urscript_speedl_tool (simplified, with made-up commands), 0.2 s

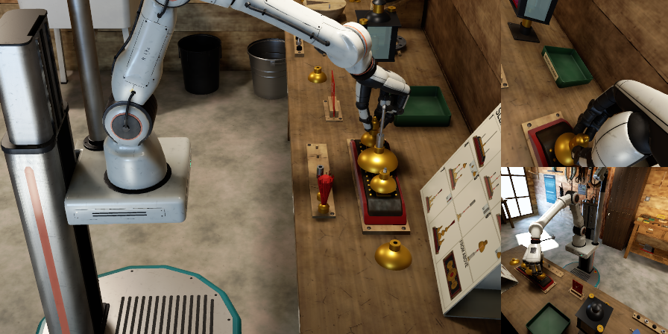R 309 914 1533, -1 100 0, 82 0 57, 16, tips 20 48 176, 34 84 178, 9 86 177, -14 58 81, -31 59 74. Base. Camera 1040, -1 57 82, 100 1 0

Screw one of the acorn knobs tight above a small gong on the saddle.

speedl(in_tool([0.003, 0.000, 0.000, 0.01, 0.03, 0.86]), a=5)
rq_move(252)
set_thumb([0.000, 0.000, 0.000])
set_index([0.000, 0.000, 0.000])
set_middle([0.000, 0.000, 0.000])
set_ring([-0.003, 0.006, -0.005])
set_little([-0.002, 0.003, -0.008])
set_base([0.000, 0.000, 0.00])
